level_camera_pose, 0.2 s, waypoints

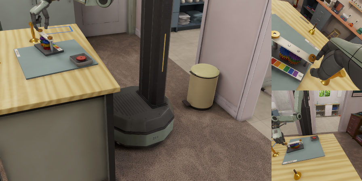R -596 552 1662, 4 100 -6, -79 0 -61, 20, tips 20 30 148, 19 86 150, 8 52 90, -13 49 80. Base. Camera 1418, 1 52 85, 100 -2 0
R351638665504600494421500439020t500500500i500500500m500500500r500500500 B500500500

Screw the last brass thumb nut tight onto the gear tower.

R348638661504600494421500439016i500493499
